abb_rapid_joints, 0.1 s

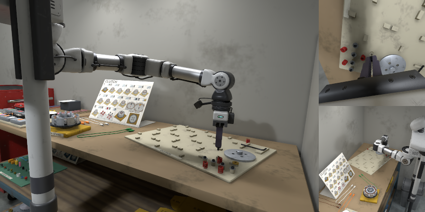R joints 17 91 99 83 88 81 -17, 553 -495 70, 0 -1 -100, 99 14 0, 6. Torso joints 682. Base. Camera -174 -592 299, 90 42 -14, 43 -90 4
MoveAbsJ [16.5,91.2,98.6,83.1,88.0,81.3,-17.5], vmax, fine, tool0;
g_MoveTo 6.4;
Set_torso [682.1];
Set_base [0.0,0.0,0.0];

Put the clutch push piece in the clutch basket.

MoveAbsJ [13.0,94.7,95.8,87.3,85.2,84.1,-17.9], vmax, fine, tool0;
g_MoveTo 0.0;
Set_base [0.1,0.0,0.0];
